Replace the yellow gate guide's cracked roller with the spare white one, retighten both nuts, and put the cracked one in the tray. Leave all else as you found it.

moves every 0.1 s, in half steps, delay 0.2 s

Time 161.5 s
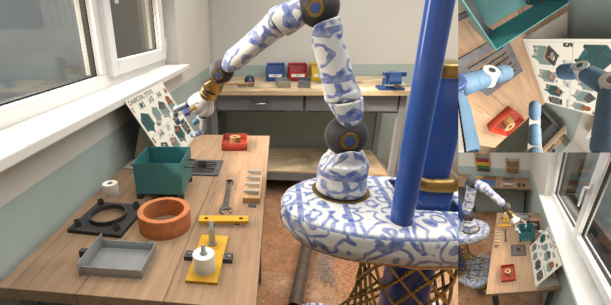C521 R465583534451579536459442571060t500463639i533519640m467519640e559492481

R433498398511484493500e464512474
R433498398509484490500e458516475
R434500401510484488500
R433500398509484490500
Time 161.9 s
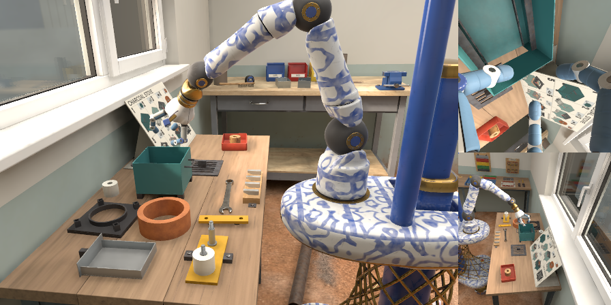C521 R449583510452579537446440559060t500463639i533519640m467519640e550495473

R431502402509484490500
R430504408508484488500
R424516427507484483500
R417530450504484480500
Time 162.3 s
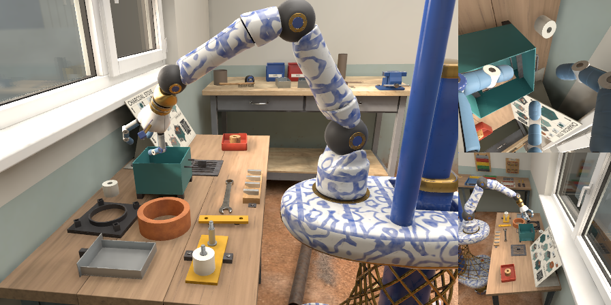C521 R436583491454580538436441549060t500463639i533518640m467519640e541500467

R419544486501484477500
R424552517499486477500
R434554539496490478500
R444554546495492482500
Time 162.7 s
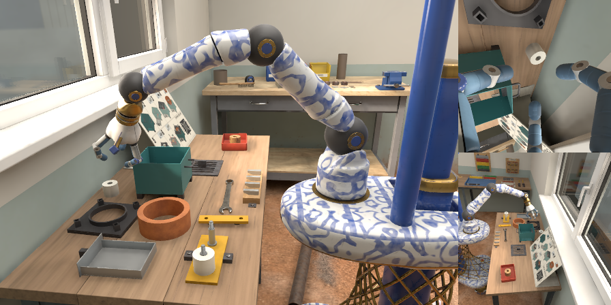C521 R419590483464586535422451540060t500463639i533518640m467519640e523513465

R459550546495494488500
R468546543498496493500
R474542536499498496500
R479540533
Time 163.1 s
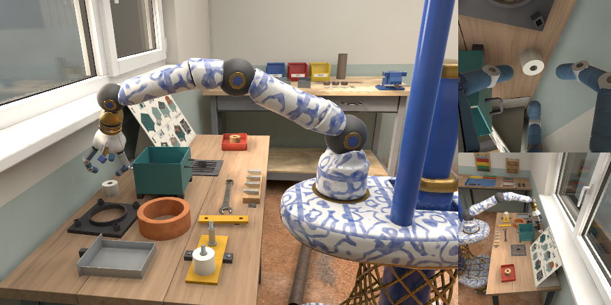C521 R409602492474591531415463537060t500463639i533519640m467519640e507532472

R485536529
R489530524
R492518512
hold
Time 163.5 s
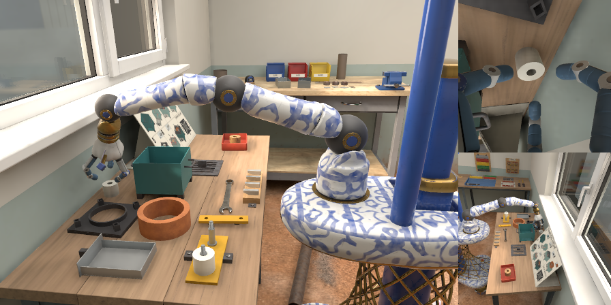C521 R405611499475592530414465537060t500463639i533519640m467519640e501545477

hold
hold
hold
hold
